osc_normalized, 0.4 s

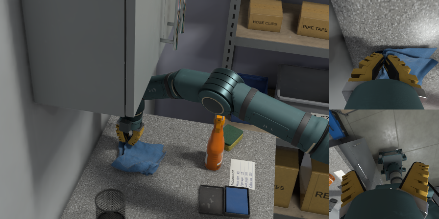R 459 75 248, 0 0 -100, 0 -100 0, 87. L 254 829 39, 0 9 -100, -4 -100 -9, 0. Camera -905 384 1058, 78 22 -59, 31 -95 5

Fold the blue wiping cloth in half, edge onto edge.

[0.000, 0.000, 0.000, 0.000, 0.000, 0.000, -1.00, -0.022, 0.042, -0.004, 0.019, -0.011, 0.042, 1.00]
